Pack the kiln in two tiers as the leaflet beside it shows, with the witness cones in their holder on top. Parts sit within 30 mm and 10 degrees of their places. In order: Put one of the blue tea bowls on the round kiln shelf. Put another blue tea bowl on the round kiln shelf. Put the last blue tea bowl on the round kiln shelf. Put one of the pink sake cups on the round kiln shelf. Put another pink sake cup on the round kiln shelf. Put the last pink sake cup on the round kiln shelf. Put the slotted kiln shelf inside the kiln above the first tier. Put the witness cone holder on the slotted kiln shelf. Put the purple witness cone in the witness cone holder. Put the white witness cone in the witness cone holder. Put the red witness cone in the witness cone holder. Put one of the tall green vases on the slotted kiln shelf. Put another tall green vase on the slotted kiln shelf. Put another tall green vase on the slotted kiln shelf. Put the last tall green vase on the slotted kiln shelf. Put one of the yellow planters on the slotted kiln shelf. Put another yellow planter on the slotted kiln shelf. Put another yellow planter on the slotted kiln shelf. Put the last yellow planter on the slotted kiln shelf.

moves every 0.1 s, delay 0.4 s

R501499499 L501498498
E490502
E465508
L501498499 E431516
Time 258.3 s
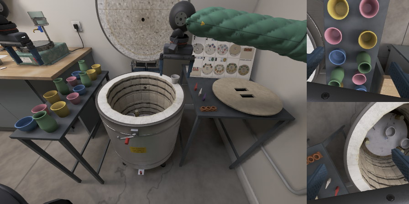C541 R525566371500600500401500516110e642528327 L353559386500600500401500516110e312544273 E509541

E400523
E383527
E385527
E405522
E439514
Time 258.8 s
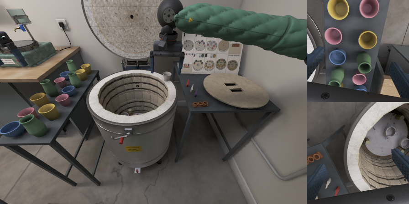C543 R501566374500600500400500500110e624527349 L329558361500600500400500500110e307543242 E500543

hold
hold
hold
hold
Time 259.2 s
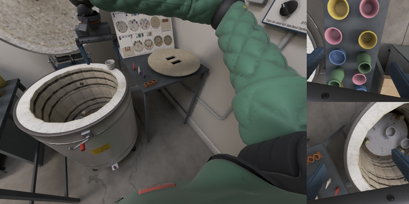C549 R437563360500600500410500456110e558525393 L288556272500600500410500456110e321541157 E474549

hold
hold
R502498499
R502496499 L502495499
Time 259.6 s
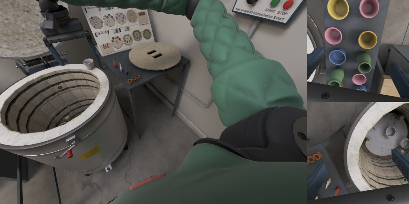C550 R428563356500600500414500450110e547525396 L286556258500600500414500450110e326540145 E470550

R501492499e495496500 L502491499e499489504
R501487500e495490500 L501486500e499483504
R502482500e495486500 L501482500e498478504
R502479499e495484501 L502479499e498476504
R501474499e494480500 L502474499e498473504
R501474499e495479500 L502473499e498472505
R502475500e495480500 L502474500e498472505
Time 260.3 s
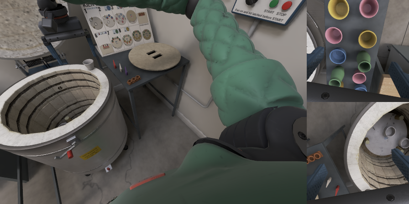C550 R428562356500600500414500450110e547523396 L286555258500600500414500450110e326539145 E470550

R502476500e495481500 L502475500e498472504
R501477500e495481500 L502477500e499473504
R501479499e495483500 L502478499e499476504
R502482499e495486500 L501481499e498479504
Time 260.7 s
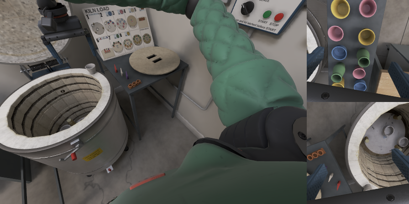C550 R428561355500600500414500450110e547523396 L286554258500600500414500450110e326539145 E470550

R502481499e495485501 L501481499e498478504
R502479500e495482501 L502479500e498475504
R501476500e495480500 L502475500e498471504
R502477499e494481500 L502476499e499473504
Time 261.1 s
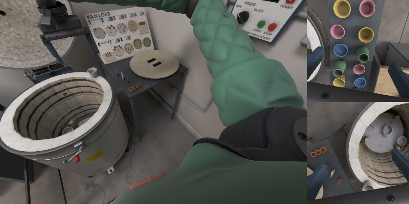C550 R428561355500600500414500450110e547523396 L286553258500600500414500450110e326538145 E470550

R502479499e494483500 L502477499e499475504
R502480500e495484500 L502481499e498476504
R501481500e494484500 L502481500e498476504
R501480499e494484500 L502480500e498476504
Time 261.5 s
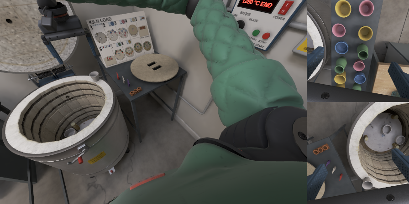C550 R428561355500600500414500450110e547523396 L286554258500600500414500450110e326539145 E470550

R501480499e494483500 L502479500e498475505
R502481499e495484500 L502480499e498476504
R502480500e495484501 L502479499e498476504
R502477500e495482501 L502477499e498473504
